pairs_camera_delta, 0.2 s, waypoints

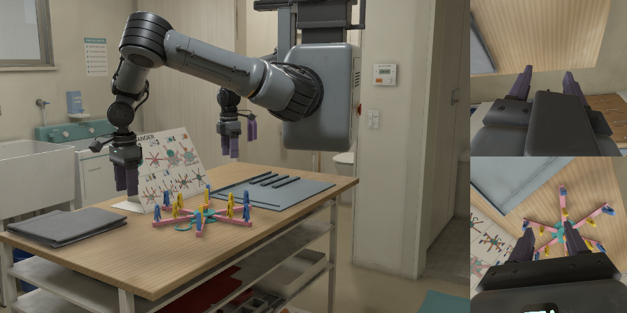R -20 -11 1731, 2 98 19, 48 16 -86, 55. L -297 89 1284, 2 98 20, 62 14 -77, 59. Base. Camera 542, -1 -98 -20

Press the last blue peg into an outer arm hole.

R: position x=-26 y=-10 z=+10 rotation rx=+0.1 ry=+0.0 rz=+0.0 grip=+5 | L: position x=+0 y=+0 z=+0 | base forward=+0 left=+0 turn_left=+0.0
